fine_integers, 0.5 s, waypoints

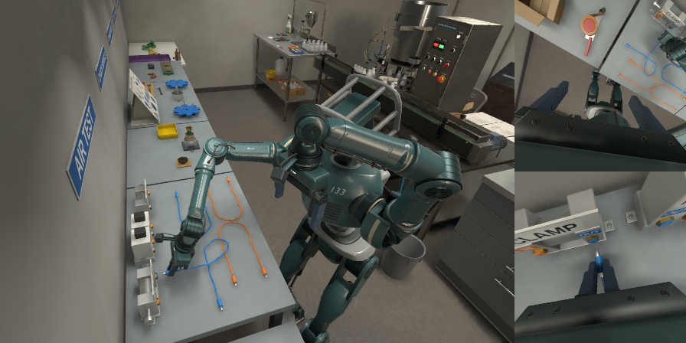R 608 -197 52, 40 -13 -90, -30 -96 1, 12. L 392 139 501, 0 0 -100, 0 -100 0, 110. Base. Camera 777 482 952, -50 -64 -58, -81 59 5
60814,-19651,5169,29627,-4453,6605,1172,39227,13926,50126,-31414,-7,-24,11000,0,0,0

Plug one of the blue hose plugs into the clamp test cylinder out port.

62533,-19961,5083,29647,-4365,6651,0,39247,13948,50115,-31417,-8,-21,11000,1,1,-1
